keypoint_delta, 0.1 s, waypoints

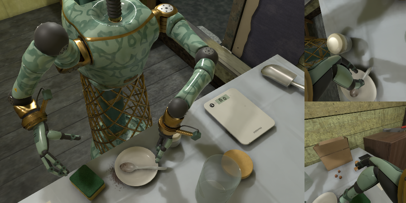R -209 647 359, 81 58 -9, -17 9 -98, 81, tips 13 -10 103, 18 89 104, 3 90 105. L 24 774 419, -37 66 -65, -1 -70 -71, 12, tips 13 -22 105, 13 -57 105, 6 -36 62. Camera 1505, 1 77 64, 100 -1 0

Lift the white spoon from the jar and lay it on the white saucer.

R500500500500500500500500500 L504489506500497497500503503t500500500i500501500m500500500
